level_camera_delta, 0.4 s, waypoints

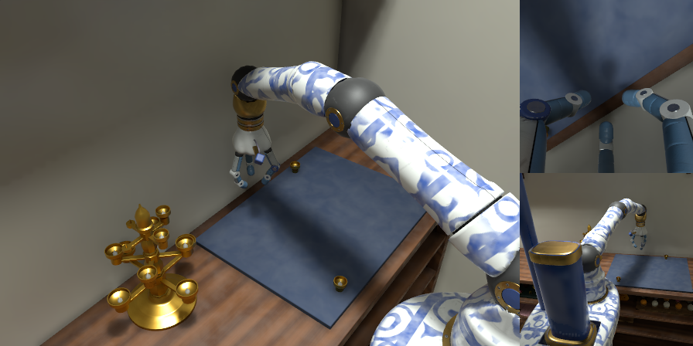R -35 701 921, 0 100 0, -95 0 30, 42, tips 0 -29 146, 25 15 147, -25 14 147. Base. Camera 802, -2 60 80, 100 3 0

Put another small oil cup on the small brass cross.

R502512504500501500501i500500500m500500500 B500500500
